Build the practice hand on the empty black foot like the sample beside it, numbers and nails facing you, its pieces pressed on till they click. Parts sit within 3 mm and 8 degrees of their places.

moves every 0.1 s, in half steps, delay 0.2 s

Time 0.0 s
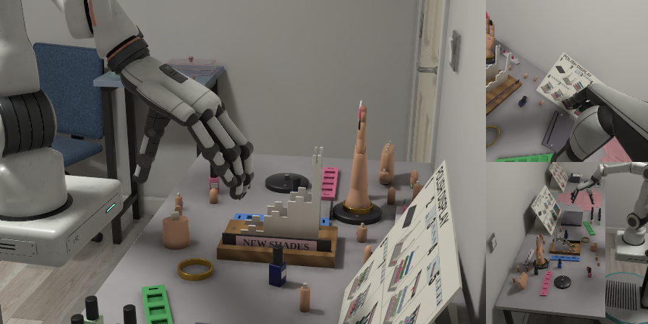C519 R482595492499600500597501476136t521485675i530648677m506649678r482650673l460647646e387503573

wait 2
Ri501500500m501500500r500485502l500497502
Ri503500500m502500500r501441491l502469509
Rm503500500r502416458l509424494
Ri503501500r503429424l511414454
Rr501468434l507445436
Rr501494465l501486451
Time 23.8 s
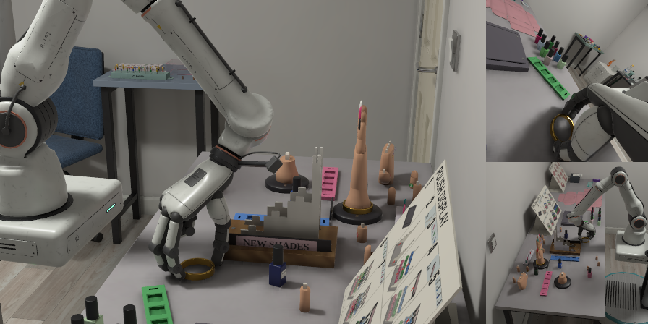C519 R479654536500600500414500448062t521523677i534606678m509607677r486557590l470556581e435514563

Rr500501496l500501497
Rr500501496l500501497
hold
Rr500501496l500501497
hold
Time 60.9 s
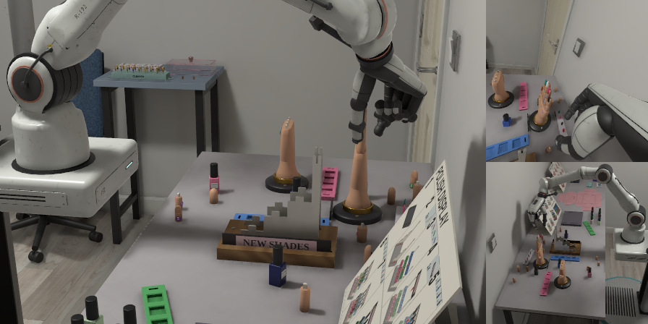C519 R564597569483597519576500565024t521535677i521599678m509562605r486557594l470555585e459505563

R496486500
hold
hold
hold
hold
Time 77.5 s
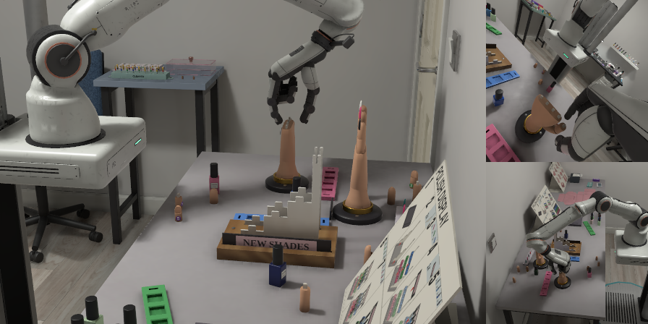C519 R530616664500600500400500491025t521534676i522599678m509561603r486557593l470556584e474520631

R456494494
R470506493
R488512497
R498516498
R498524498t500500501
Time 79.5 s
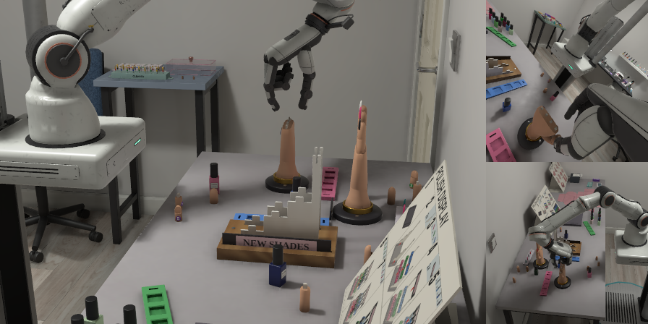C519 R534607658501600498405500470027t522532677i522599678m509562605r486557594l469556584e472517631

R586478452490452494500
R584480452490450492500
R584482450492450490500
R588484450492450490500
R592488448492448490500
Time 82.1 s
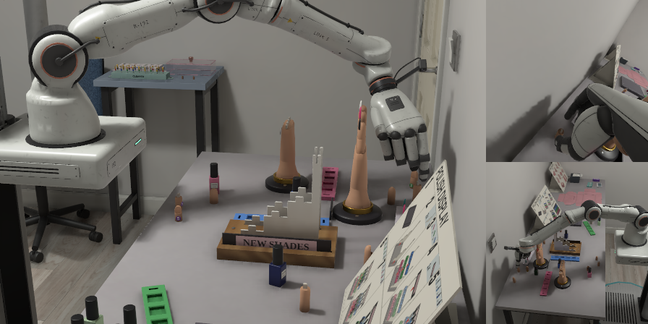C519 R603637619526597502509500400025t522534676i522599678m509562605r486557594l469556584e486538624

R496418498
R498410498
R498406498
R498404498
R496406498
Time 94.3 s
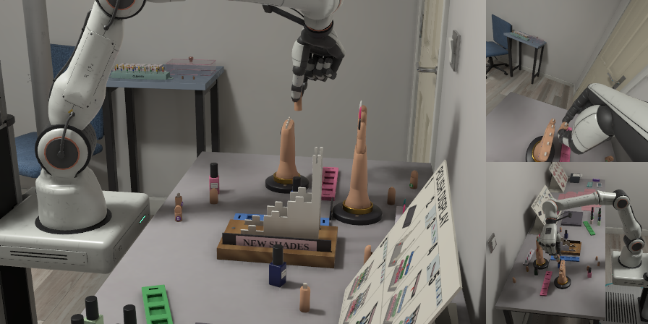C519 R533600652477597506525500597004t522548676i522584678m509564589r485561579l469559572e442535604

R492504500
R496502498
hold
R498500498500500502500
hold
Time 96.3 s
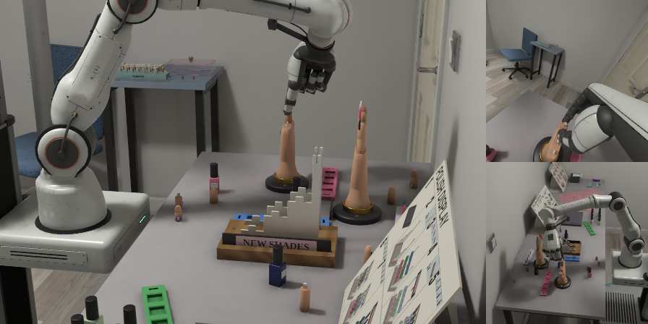C519 R530608652472596507513497599005t522548676i523583678m509564589r485561579l469559572e446536604

Rt500498500i500501500
Rt500498500i500502500
Rt501497500i500503500
Rt500492500i499510499m500498506r500497504l501498504
Rt500489500i499513499m500499506r501496505
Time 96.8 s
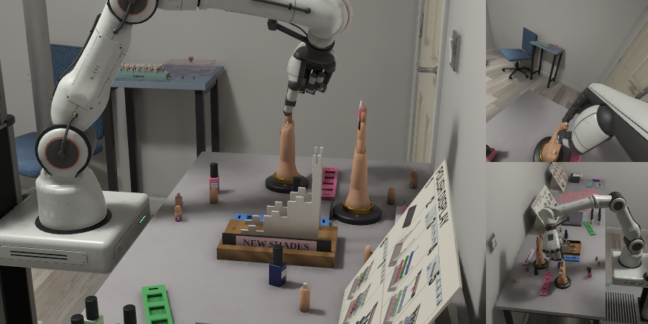C519 R530608652472596506513497599009t522545676i523586679m509564589r485561579l469559572e446536604

Ri499510500m500498511r500497510l501498508
Rt500496500m499500506r500499507l501499507
Rt500499500m499501506r500499505
Rm500500503r500500503
R496486498500500498500m500500503r500500503l500500502
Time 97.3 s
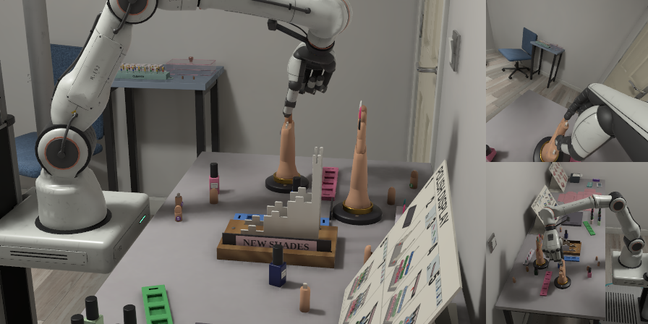C519 R530608652472596506513497599025t521534676i522599678m509562600r486557590l470556582e446536604

R496466498498500492500m500500503r500500503l500500502
R494454506497500484500m500500503
R493456518495500476500l501499501
R491468530493498472500m500500502
R492484542492498468500
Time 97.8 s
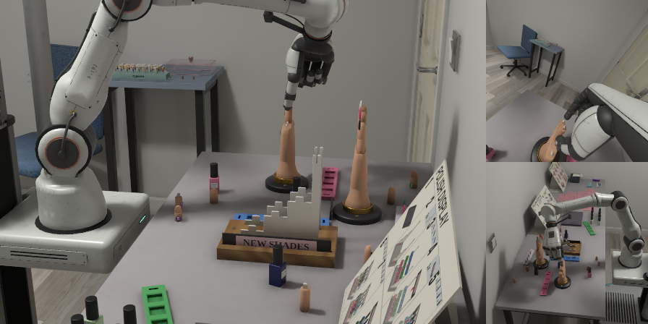C519 R530601654483598504513498599025t521534676i522599678m509562604r486557593l469556584e439533604

R494500536495500474500
R497508516497500486500
R498516500
R498522496
R498530498
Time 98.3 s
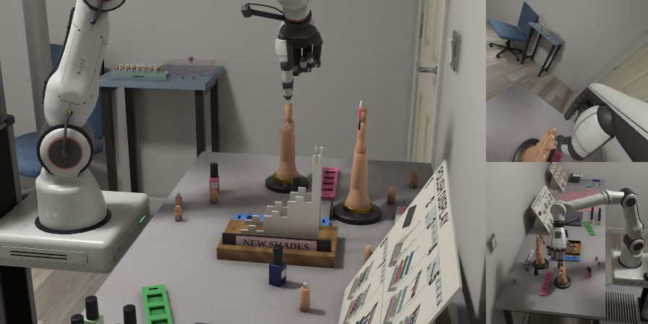C519 R530600661500600499512501599025t521534676i522599678m509562605r486557594l470555584e430530606

R500546498
R500552498t501499501
R500548500
R500546500t502499502
hold
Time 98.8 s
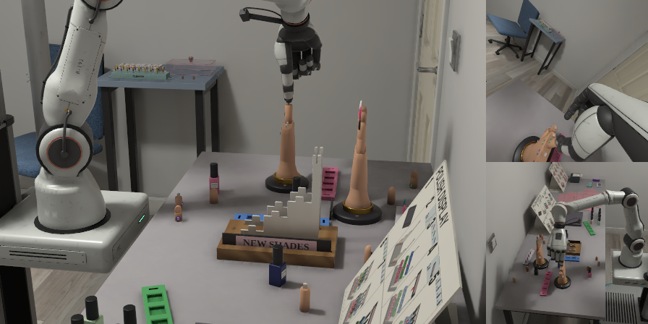C519 R530602660501600497512503599024t520535675i522599678m509562605r486557594l470555584e430530606

Rt503498503
R500528500
R500496500
R500472498t504497502
R500460498
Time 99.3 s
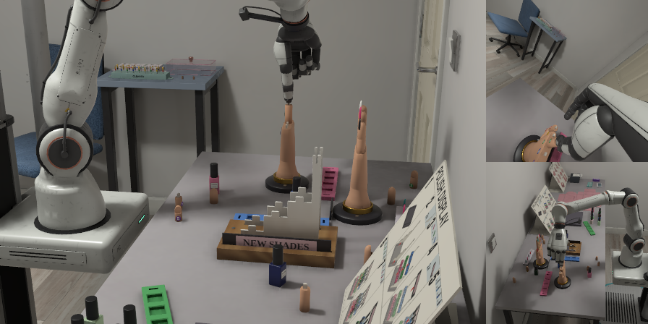C519 R530601660501600496512504599024t520535677i522599678m509562605r486557594l470555584e430530606

R498466496t500501499
R498484498t498502499
R498496498t498501499
hold
hold
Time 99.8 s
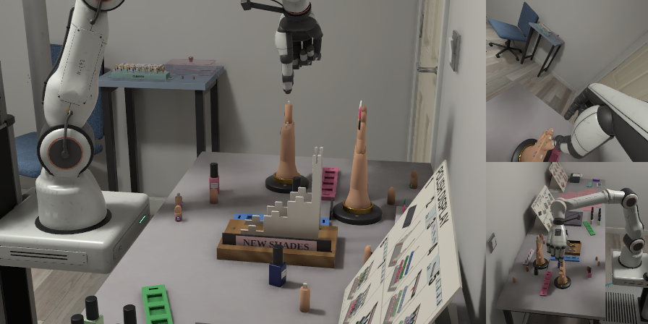C519 R530595661500600499512501599025t522534677i522599678m509562605r486557594l470555584e430530606

B500496500
B500487500
B500473500
B500459499
B500448499
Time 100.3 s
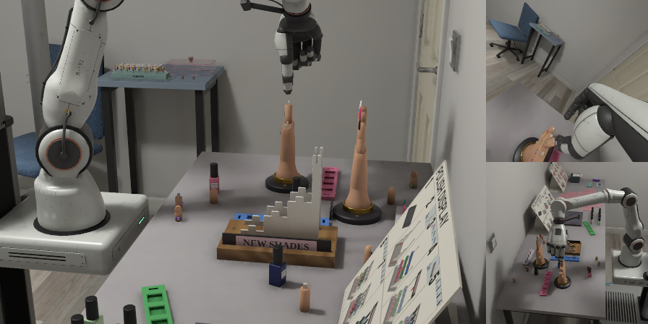C519 R529595656500600499512501599025t522534677i522599678m509562605r486557594l470555584e429530600

B500442499
B500440500
B499440499
B499446499
B500454499
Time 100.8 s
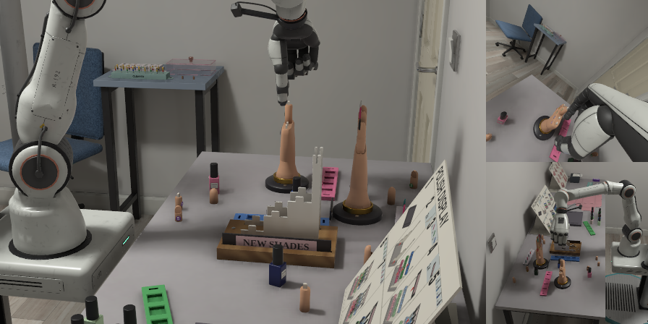C519 R524595621500600500512500599025t522534677i522599678m509562605r486557594l470555584e424530570

B500465500
B500478500
hold
hold
R498502504500502500500 B500500500
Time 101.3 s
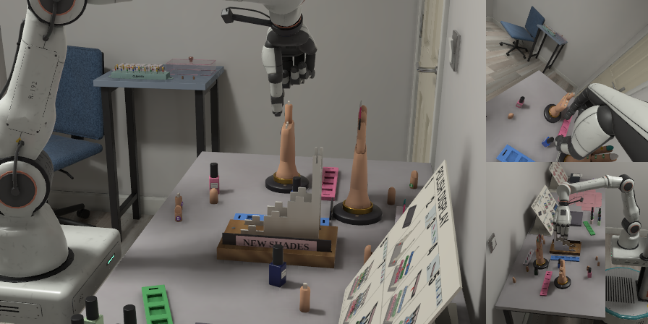C519 R521595608500600500512500599025t522534677i522599678m509562605r486557594l470555584e421530553

R492520500500510500500
R486536499500522502500
R476544505502538504500
R470542507502552504500
R466536508504558504500
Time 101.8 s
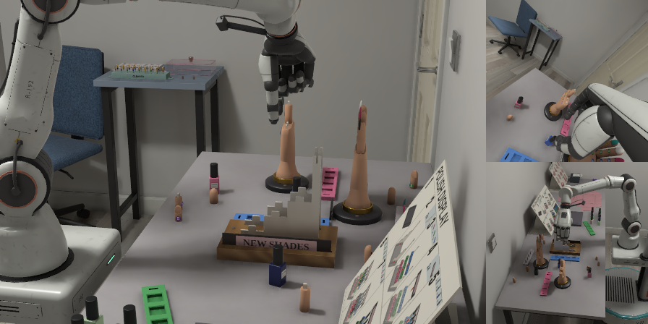C519 R519602609498600500528500596025t522534677i522599678m509562605r486557594l470555584e415529553

R464532508504560504500
R466530508504560504500
R466528508504556504500
R470524507504552502500
R474522505504546500500
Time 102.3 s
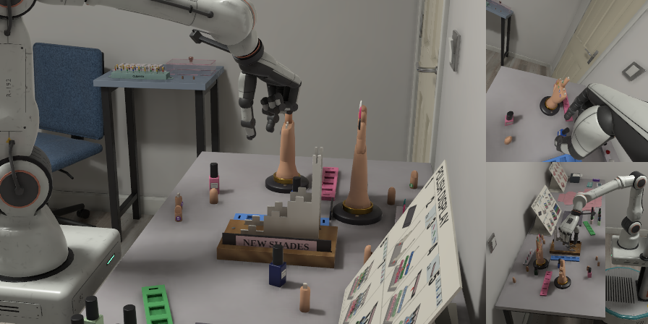C519 R510612612494600506574501567025t522534677i522599678m509562605r486557594l470555584e397526549

R474522505504542502500
R474520505504540502500
R476520505502538500500
R476520505502538500500
R478520505504538502500
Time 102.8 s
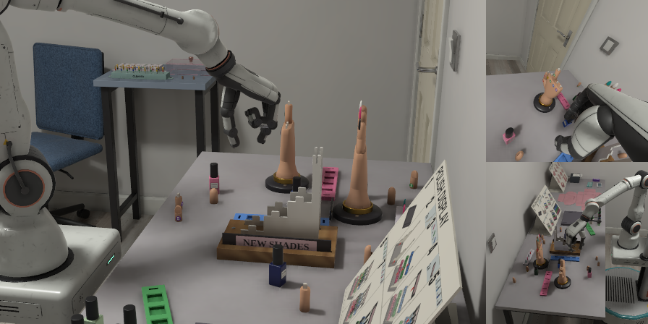C519 R503618614496599511594500533025t522534677i522599678m509562605r486557594l470555584e388527544

R478520505504538502500
R476520505504540502500
R474522507504542500500
R472526507504544500500
R472526507504546500500
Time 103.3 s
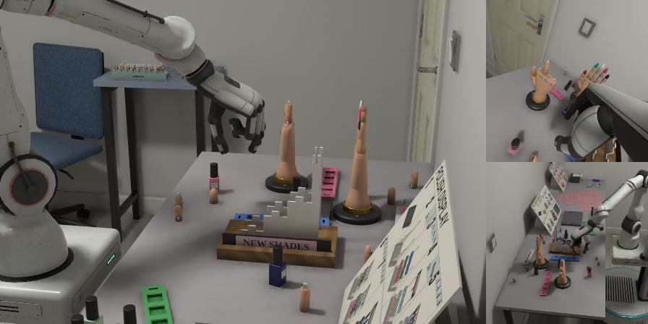C519 R497623616501599516600500497025t522534677i522599678m509562605r486557594l470555584e386527541

R468530508506554500500
R464532510506558500500
R462534510506560500500
R465536512504558500500
R465542512504558500500
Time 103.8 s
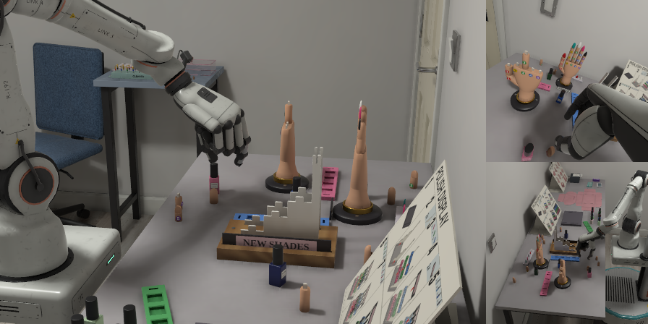C519 R488632619513597519583499444025t522534677i522599678m509562605r486557594l470555584e392526545

R468544510504550500500
R476546505502538500500
R486540503502522502500
R494524500500510502500
R498508498
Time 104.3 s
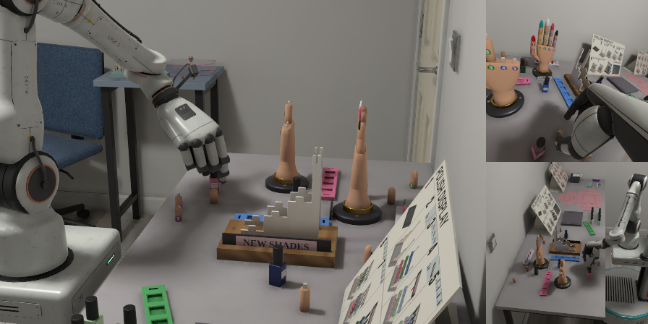C519 R483643621522596515559499419025t522534677i522599678m509562605r486557594l470555584e401527559

R500502498500500502500
R500500498
hold
hold
hold
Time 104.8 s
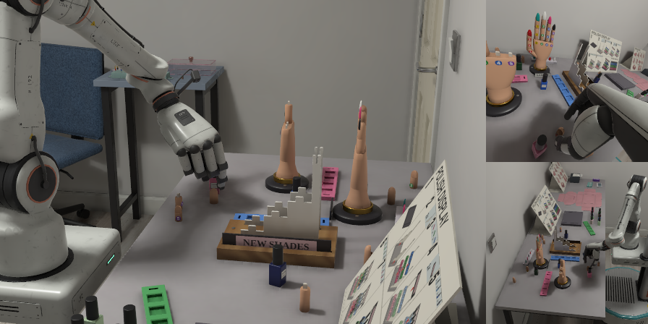C519 R483643621521597515559500419025t522534677i522599678m509562605r486557594l470555584e402527560

hold
hold
R500500500
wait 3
R502520494500502500500
R502542492
R502550494
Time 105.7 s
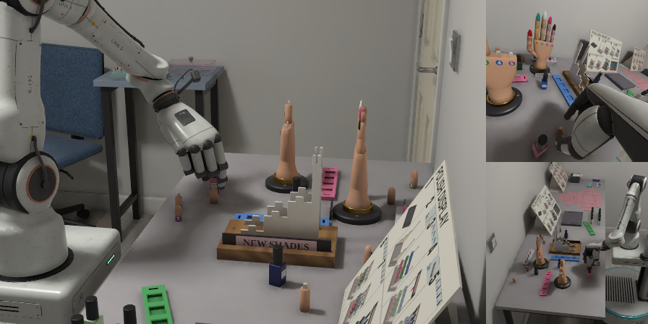C519 R483645621521597515558500419025t522534677i522599678m509562605r486557594l470555584e403527561

R500540498
R498528498
R500512498
hold
R500502498
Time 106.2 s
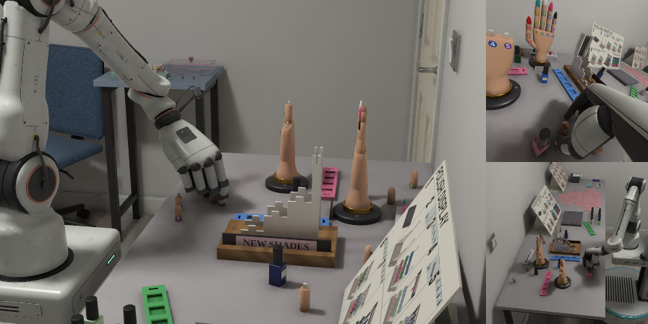C519 R483654621521597515558500419025t521534677i522599678m509562605r486557594l470555584e406528566

Rt500501500
Rt500501499
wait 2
Rt500502500i500497500
Rt500504500i500495500
R498500498
Rt499504500i499494499
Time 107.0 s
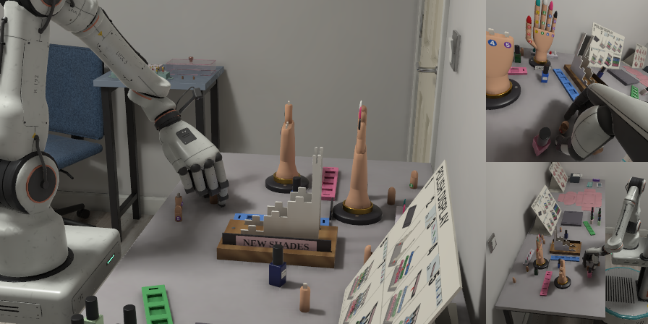C519 R483654620521597514558499419023t522536676i522597678m509562605r486557594l470555584e406529566

Rt499503501i499494500
Rt499503500i500495500
Rt499504500i500495500
R500502496t500506500i501494500
Ri501495500
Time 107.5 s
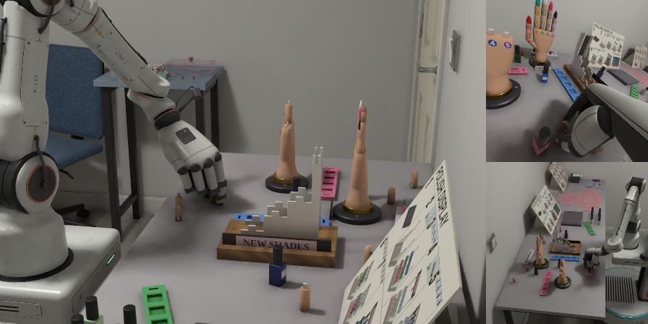C519 R483654621521597515558500419015t522540677i522589678m509562605r486557594l470555584e405528566

Rt500506500i501495500
Rt499507499i500494500
Rt499507499
Rt499504499i500498499
Rt500508498i501495498m500500498r500501498l500501499
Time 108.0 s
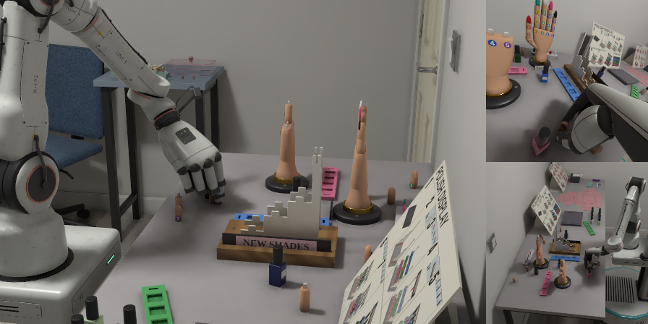C519 R483654621521597515558500419007t522544677i522583679m509562605r486557594l470555584e405528565

Rt500511497i502491497m500499495r500500496l501500496
Rt500512497i502490497r500500496l501501496
Rt500512497i502489497m500500495r500500496l501501496
Rm500500495r500500496l501501496
Rr500501496
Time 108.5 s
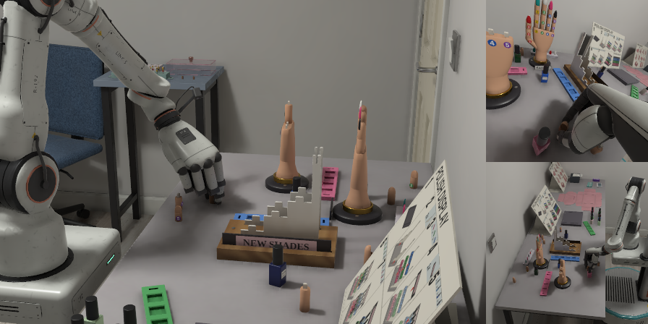C519 R483654621521597515558500419005t522545677i523582678m509562601r486557590l470556581e405528565

Rm500500496r500501496l500501497
Rm500500496r500501496l500501497
hold
Rm500500496r499501496l500501497
hold
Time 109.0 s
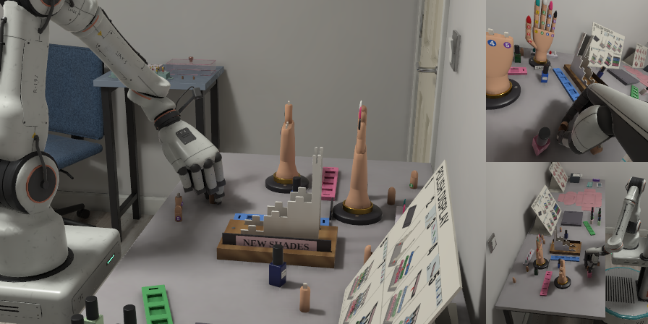C519 R483654620521597515558500419005t522545677i523581678m509562594r486558584l470558575e405528565

Rm500501497r499502498l500501498
hold
Rm500502498r500502499l500501499
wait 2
R500484498
R500462498
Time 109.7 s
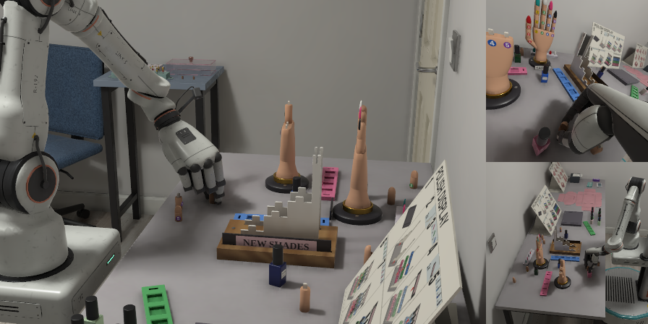C519 R483654620521597515558500419007t522545677i523581678m509564589r486560580l469560572e405528565

R500432498
R500412498t502509498i500493498r499501499
R504398502500498500500t503510498i501492497
R510394508500492500500t503511497i501491496
R525400519500482500500t502512497i501489496
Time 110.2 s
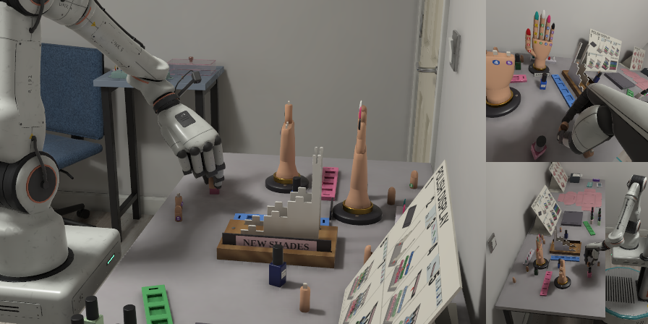C519 R484636621521597515559500419006t522546677i523582679m509564589r485561579l469560572e400527556

R539408530500474500500
R552416542500466500500t501511497
R556424547500460498500
R563426551502456498500
R565432551502454498500
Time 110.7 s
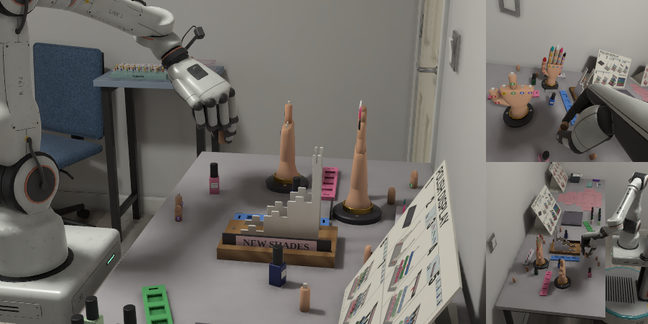C519 R493614629516597519575500434006t522546677i522582678m509564589r485561579l469560572e398526552

R569436553502452498500
R569444557502452498500
R573452561504450496500
R577466564504446496500
R579486566504444498500
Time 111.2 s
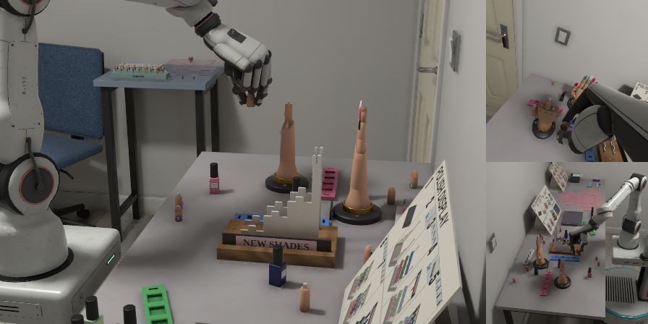C519 R510598645506597523596501473006t522546677i522582678m509564589r485561579l469560572e405527558

R581508566504444498500
R573538559506452498500
R558556547506462496500
R533558526506478496500
R510550510
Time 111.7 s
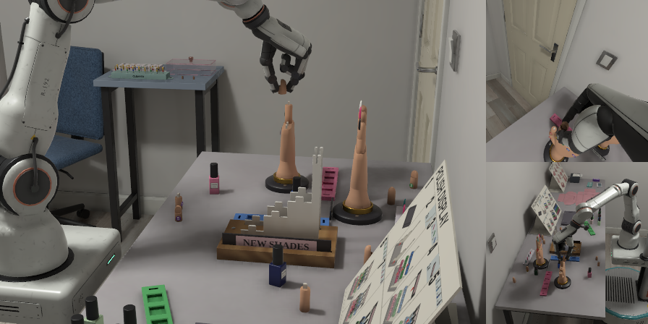C519 R530601662493597523598502521006t522546677i522582678m509564589r485561579l469560572e423534570

R500532500504500498500
R498514498
R498504498t501510497i502490497
Rt501507498i501493498
Rt501505499i501495499m500499502r500500502l501499502
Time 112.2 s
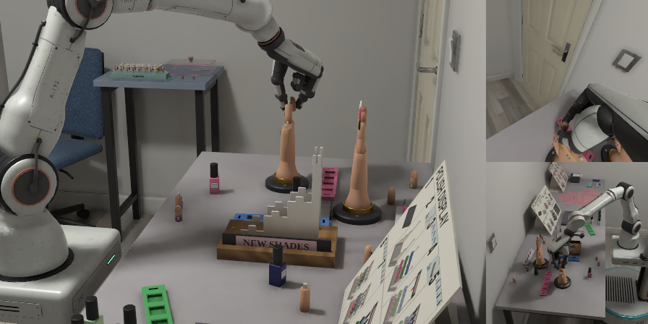C519 R533610664493597524596500527006t522546677i522582678m509564589r485561579l469560572e425535571

Rm500499504r500499503l501498503
Rm500499504r500499504l501498503
Rt500506499m500499503l501499502
hold
hold
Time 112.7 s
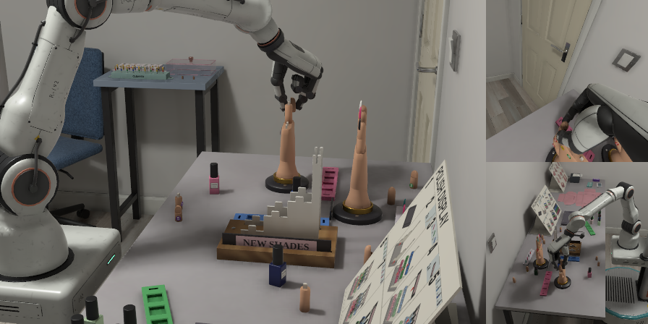C519 R533610664493597525596500527006t522545677i523583679m509563593r485560583l469558575e425535571

R496498498
hold
hold
R498496498
hold
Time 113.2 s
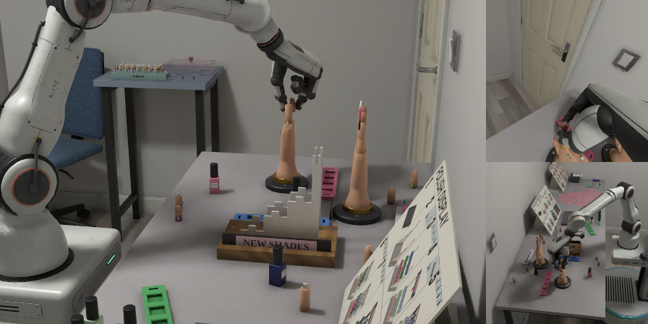C519 R533610664493597525596500527006t522546677i523583679m509562594r485560584l469558576e425535571

hold
R498510496
R498522494t501505498m500500501r500500501l501500501
R498524494
R498516496
R498512498
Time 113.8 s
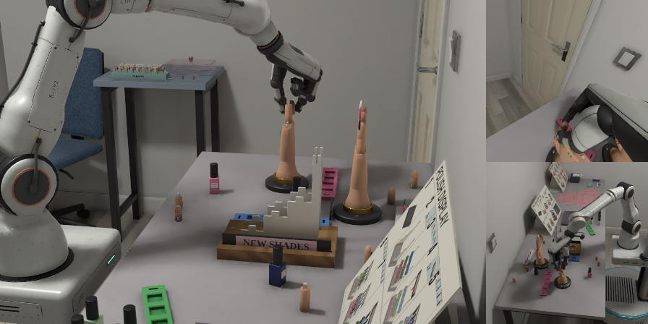C519 R532613664493597525596500527006t522545677i523583679m510562594r486560584l469558576e425535571

R498510498
R498506498
R498502498
hold
hold
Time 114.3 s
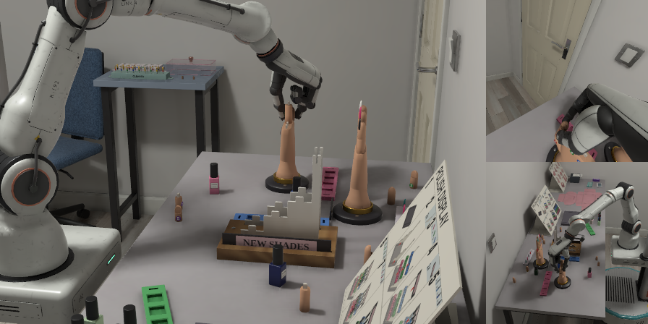C519 R532616664493597525596500527006t523545677i523583679m510562594r486560585l469558577e426535572

Rt500504499i500495498
Rt500501500i500498500
Rt500499500i500501500
Rt500499500i500502500
Rt500498500i500502500
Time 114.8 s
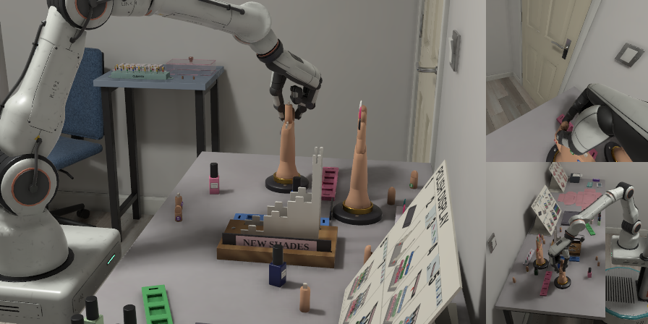C519 R532616664493597525596500527007t522545677i522583679m510562594r486560585l469558577e426535572

Rt500498500i500503500
Rt500495500i499507500m500500502r500499501l500499501
Rt500490500i499513500m500498505r500500503l500499502
Rt499491500i499512500m500498506r500500503
Rt499495500m499498505r500500503l500500502
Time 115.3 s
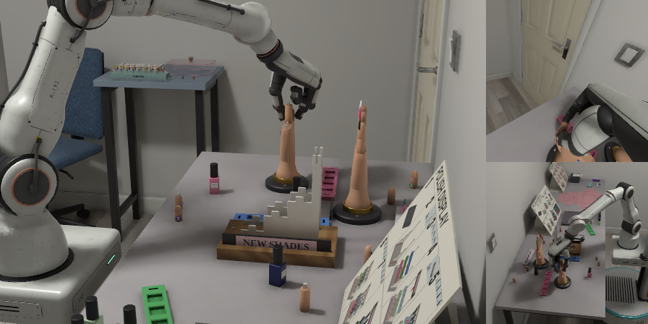C519 R532616664493597525596500527017t522538677i522591679m510562597r486559586l469557578e426535572

Rt499500500m499500503r500500503l501500502
Rm499500503r500500503l501500502
Rm500501503r500500503l501500502
Rl500500502
R498494498m500501502r500499502l500500502
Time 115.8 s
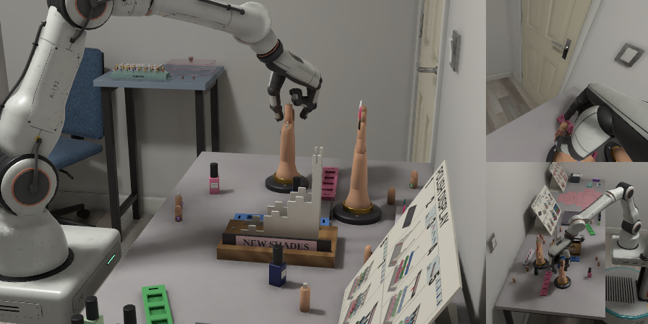C519 R532616664493597525596500527024t521534677i522599679m509561604r486559591l469557581e426535572

R498476498496500498500l500500502
R500458500490498496500m500501501r500499501
R506450508484498495500r500499501l501499501
R515458513478500495500r500499501l501499501
R527476519472500493500
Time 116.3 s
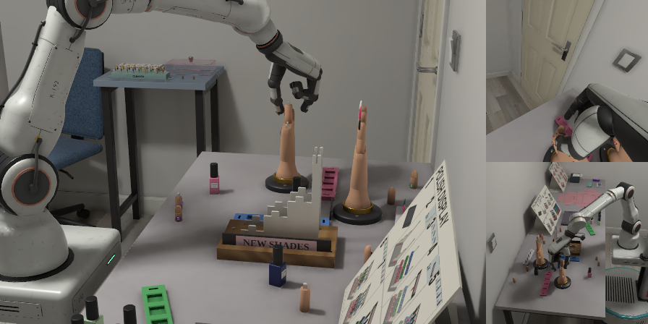C519 R534608664496599516596500528025t521534677i522599679m509562605r486558593l469556584e426535573

R535492518472500491500
R525508513482500495500
R508514504
R498518498
R496522498500500498500
